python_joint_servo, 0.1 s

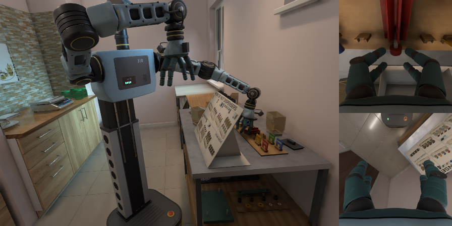R joints 116 20 -90 95 115 -96 -14, 412 -18 409, 0 0 -100, 0 100 0, 112, tips 19 -66 131, 19 66 131, -19 66 131, -19 -66 131. L joints 68 54 -96 49 -75 75 -55, 469 460 44, -18 -17 -97, 70 -71 0, 38, tips 19 27 131, 19 -27 131, -19 -27 131, -19 26 131. Torso joints 759. Base. Camera 847 -518 494, -67 68 -30, 73 68 -9
right.servo_j([2.030, 0.355, -1.579, 1.654, 2.013, -1.683, -0.247])
right.gripper.move(0.112)
right.move_thumb(0.019, -0.066, 0.131)
right.move_index(0.019, 0.066, 0.131)
right.move_middle(-0.019, 0.066, 0.131)
right.move_ring(-0.019, -0.066, 0.131)
left.servo_j([1.180, 0.948, -1.676, 0.861, -1.303, 1.300, -0.951])
left.gripper.move(0.038)
left.move_thumb(0.019, 0.027, 0.131)
left.move_index(0.019, -0.027, 0.131)
left.move_middle(-0.019, -0.027, 0.131)
left.move_ring(-0.019, 0.026, 0.131)
torso.move(0.759)
base.move(0.000, 0.000, 0.000)

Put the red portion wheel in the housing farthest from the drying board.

left.servo_j([1.167, 0.937, -1.676, 0.845, -1.303, 1.286, -0.958])
left.move_ring(-0.019, 0.027, 0.131)
